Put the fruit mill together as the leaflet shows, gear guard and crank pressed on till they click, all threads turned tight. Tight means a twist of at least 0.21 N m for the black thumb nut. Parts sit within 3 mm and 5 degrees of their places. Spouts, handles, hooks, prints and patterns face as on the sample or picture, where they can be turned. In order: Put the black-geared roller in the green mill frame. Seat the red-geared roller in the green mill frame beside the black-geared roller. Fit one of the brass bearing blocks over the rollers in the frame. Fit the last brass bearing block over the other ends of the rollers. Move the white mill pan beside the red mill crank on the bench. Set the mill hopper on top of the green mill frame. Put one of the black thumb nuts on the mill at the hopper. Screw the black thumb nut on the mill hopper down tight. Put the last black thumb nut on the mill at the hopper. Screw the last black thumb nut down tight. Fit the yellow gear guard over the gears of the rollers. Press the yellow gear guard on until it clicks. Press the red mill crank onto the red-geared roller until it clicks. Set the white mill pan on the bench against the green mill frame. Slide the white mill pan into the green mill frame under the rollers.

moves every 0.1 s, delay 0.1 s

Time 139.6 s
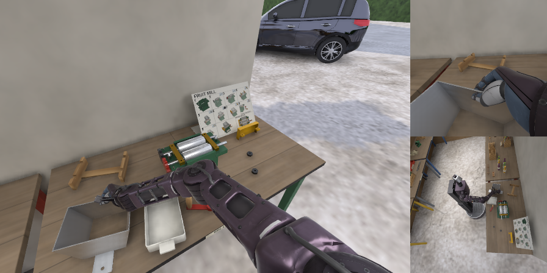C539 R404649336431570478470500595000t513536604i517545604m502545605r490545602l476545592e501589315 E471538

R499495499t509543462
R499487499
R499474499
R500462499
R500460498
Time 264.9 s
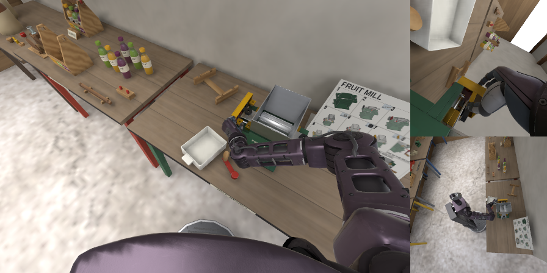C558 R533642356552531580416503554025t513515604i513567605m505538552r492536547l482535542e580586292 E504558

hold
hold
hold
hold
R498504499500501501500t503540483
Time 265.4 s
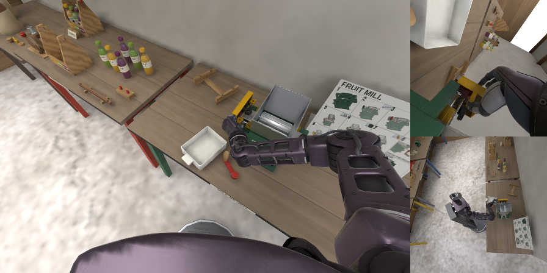C558 R533640356552531580416503554025t513515604i513567605m505538552r492536547l482535542e581585292 E504558

R498509498499501502500
R498512498
R499512499e494505501
R499511499
R499509500
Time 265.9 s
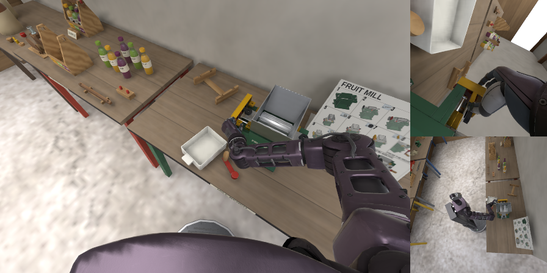C558 R532645356552533579416502555025t512515604i513567605m505538552r492536547l482535542e579587291 E504558

R499506499
hold
hold
Rt504534488i504462486r499500499
Rt503526493i503469492m500500499
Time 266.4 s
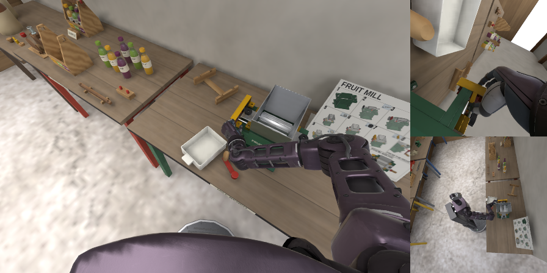C558 R532647356552533579416502555025t511515604i513567605m505538552r492536547l482535542e578589291 E504558

Rt503518496i502476495
Rt503521495i501475494
R499500499t503520495i501478495
Rm500500501
R499497499
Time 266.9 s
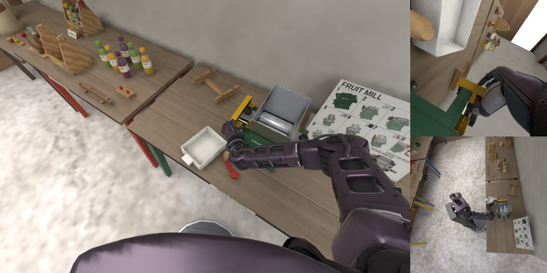C558 R533648356552533579416502555026t512514604i513566605m505538552r491536546l482535542e578589291 E504558

R498493499
R498488499
R499486499
R499486498
R498488498t502525494i503474494
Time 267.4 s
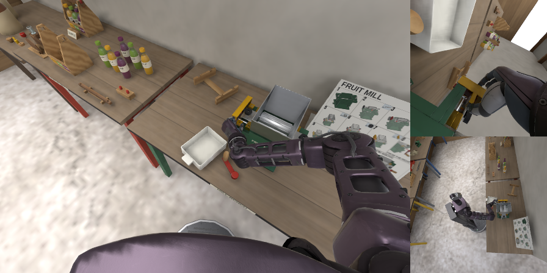C558 R533643356552533579416502555026t513513604i513566605m505538553r491536546l482535542e579587291 E504558

R497490498t502523495i503476495
Rt502528492i503472492
Rt503532490i503468489
Rt503536488i504464487
Rt504540484i506461484
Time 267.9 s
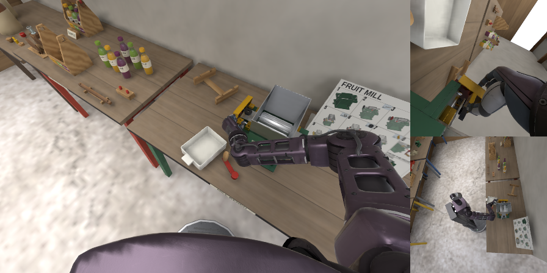C558 R533641356552533579416502555026t513513604i511565605m505538553r491536546l482535542e581585291 E504558

Rt504544481i507459481
Ri507459481
hold
Rt505542482
hold
R497500496503500498500
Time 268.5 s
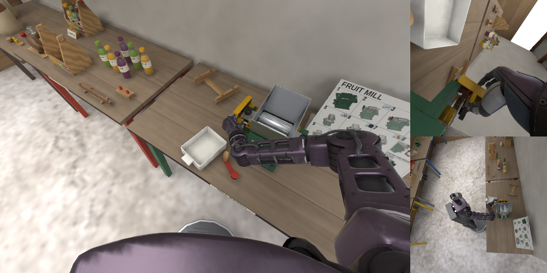C558 R533641356552533579416502555025t512514604i514566605m505538553r491536546l482535542e581585291 E504558

R497501496506500496500
R497502496509500494500
R497503496510500494500e494517493
R497505496509500494500e495519490
R498508496508500495500e494518491
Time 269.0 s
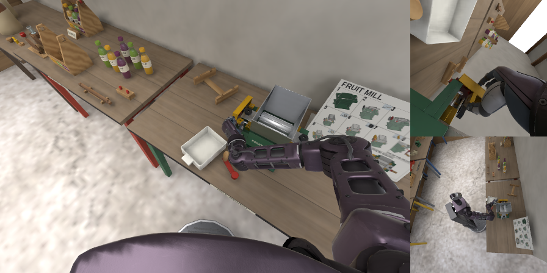C558 R533641356554520582417501555025t513514604i514566605m505538553r491536546l482535542e579589290 E504558

R498510496505500496500e494515492
R498511497e495513493
R498510498e496511493
R498509498e497510494
R499506498t504538485i505459483e499507494
